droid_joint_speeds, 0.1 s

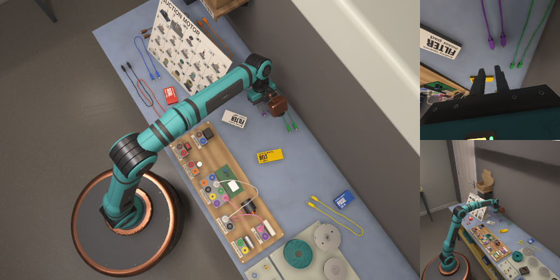R joints 16 22 81 -28 83 104, 796 -315 92, -21 -43 -88, 91 -42 -1, 22. Base. Camera 328 -370 1268, 18 14 -97, 57 -82 -1

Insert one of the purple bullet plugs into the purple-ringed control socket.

[-0.02, 0.04, 0.04, -0.05, -0.06, -0.02, 0.80, 0.000, 0.000, 0.00]
